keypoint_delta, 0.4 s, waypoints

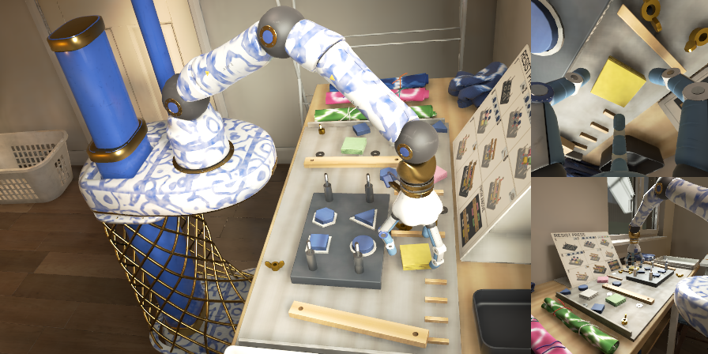R 166 787 777, -1 100 -1, 100 1 -8, 81, tips 0 -49 147, 42 24 147, -42 24 147. Base. Camera 830, -11 58 81, 98 18 0

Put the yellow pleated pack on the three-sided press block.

R500515500497501501505501500t500500500i501501500m499501500 B500500500
